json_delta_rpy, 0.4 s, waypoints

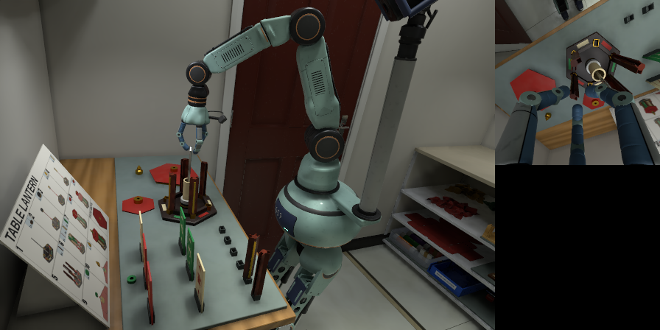R 405 -154 224, 2 1 -100, 84 55 2, 29, tips 0 -22 146, 20 11 146, -19 11 146. Base. Camera 664 823 626, -40 -82 -40, -92 38 13

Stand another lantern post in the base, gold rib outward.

{"arm": {"position": {"x": -64.8, "y": 102.1, "z": -1.8}, "rotation": {"roll": 0.0, "pitch": 0.4, "yaw": 14.7}, "grip": 0.21, "index": {"index_x": 0.3, "index_y": 0.2, "index_z": 0.0}, "middle": {"middle_x": -1.2, "middle_y": 0.5, "middle_z": 0.1}}, "base": {"forward": 0.0, "left": -0.2, "turn_left": 0.0}}
